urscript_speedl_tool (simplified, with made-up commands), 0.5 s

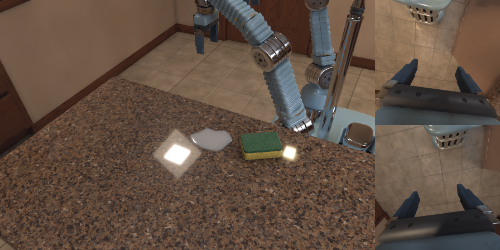R 247 549 1438, 0 100 0, -53 0 -85, 94. L 33 549 1094, 0 100 0, -53 0 -85, 94. Camera 1508, -5 65 76, 100 8 0

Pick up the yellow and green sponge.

right: speedl(in_tool([0.000, -0.001, -0.006, 0.00, 0.00, 0.00]), a=5)
right: rq_move(0)
left: speedl(in_tool([0.001, -0.001, -0.004, 0.00, 0.00, 0.00]), a=5)
left: rq_move(0)
